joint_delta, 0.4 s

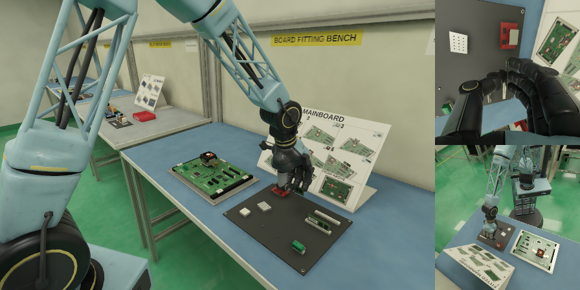R joints 29 24 -9 117 11 21 -14, 587 -395 82, 26 -20 -94, 80 -50 33, 0, tips 0 -12 175, 30 9 177, 0 9 178, -30 9 178. Torso joints 446. Base. Camera -105 -378 527, 86 30 -41, 31 -95 -5

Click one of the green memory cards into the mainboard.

R392478498527505497599500t500522489i500489495m500488495r500488495 B500500500
